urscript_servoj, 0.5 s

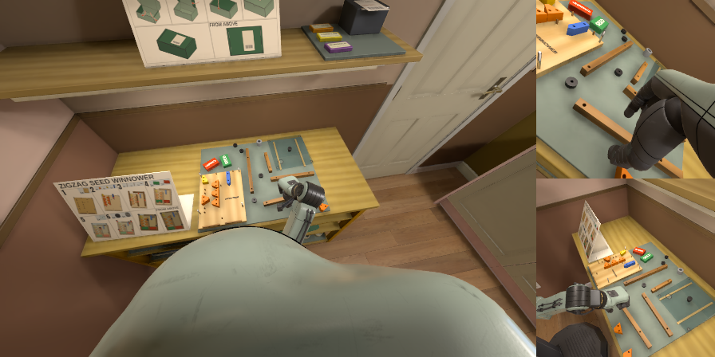R joints 48 -2 126 26 -97 -37, 423 -223 98, -1 1 -100, 100 -2 -1, 34, tips 19 19 148, 19 93 150, 8 52 89, -13 48 80. Torso joints 703. Base. Head -20 57. Camera 96 -24 830, 52 -19 -84, -34 -94 0
servoj([0.8295, -0.0327, 2.1953, 0.4550, -1.6876, -0.6396])
rq_move(180)
set_thumb([0.019, 0.019, 0.148])
set_index([0.019, 0.093, 0.150])
set_middle([0.008, 0.052, 0.089])
set_ring([-0.013, 0.048, 0.080])
set_torso([0.703])
set_base([0.000, 0.000, 0.0000])
set_head([-0.3502, 0.9898])

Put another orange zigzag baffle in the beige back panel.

servoj([1.0004, -0.1070, 2.1883, 0.3614, -1.5342, -0.5405])
rq_move(179)
set_index([0.019, 0.093, 0.149])
set_base([0.000, 0.000, 0.0002])
